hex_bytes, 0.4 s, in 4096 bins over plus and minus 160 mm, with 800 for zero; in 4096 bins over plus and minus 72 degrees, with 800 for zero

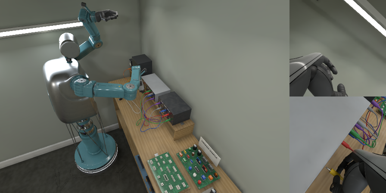R -70 801 1107, -13 82 56, 29 57 -77, 0, tips 18 36 105, 19 55 107, 7 45 63. L -203 198 1045, 67 17 -72, -74 13 -66, 18, tips 17 -24 107, 17 -70 108, 7 -43 74. Base. Camera 1743, -2 62 78, 100 4 0

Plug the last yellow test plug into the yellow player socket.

8907FC8038007FC807FF6800800800800800800800800800800800800800800800D02800800800800800800800800800800800800
